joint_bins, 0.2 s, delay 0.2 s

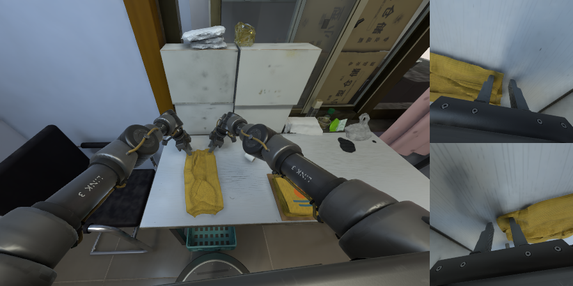R joints 77 -8 -146 17 -15 56 80, 707 -35 19, 2 44 -90, -100 5 0, 34. L joints 80 -7 -140 19 -38 51 56, 696 85 18, 0 -31 -95, 100 -1 0, 32. Torso joints 701. Base. Camera 130 -7 649, 70 -7 -71, -9 -100 0

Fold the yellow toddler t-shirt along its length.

128 127 126 128 128 129 129 66 128 128 130 129 126 126 126 66 128 128 128 128
